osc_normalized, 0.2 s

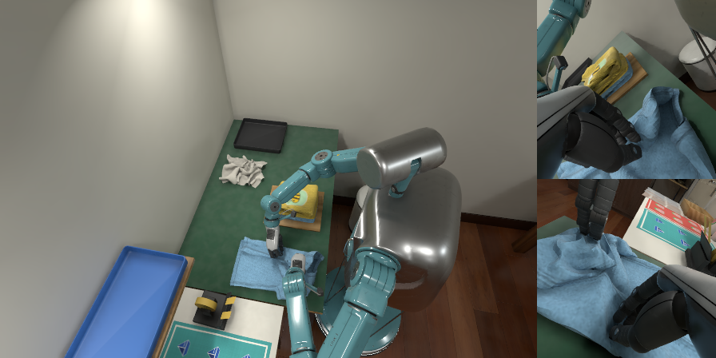R 404 111 20, -27 -6 -96, -9 100 -4, 4, tips 15 36 124, 21 55 125, 4 56 124. L 296 174 74, 3 -10 -99, -33 94 -11, 0, tips 15 -40 124, 22 -54 125, 4 -54 124. Base. Camera 168 592 1195, 30 -54 -78, -90 -42 -5

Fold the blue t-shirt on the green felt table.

[0.000, 0.000, 0.000, 0.000, 0.000, 0.000, 0.90, 0.000, 0.000, 0.000, 0.000, 0.000, 0.000, 0.000, 0.000, 0.000, -0.005, 0.012, -0.005, 0.002, 0.000, 0.006, 1.00, 0.000, 0.000, 0.000, 0.000, 0.000, 0.000, 0.000, 0.000, 0.000, 0.000, 0.000, 0.000]
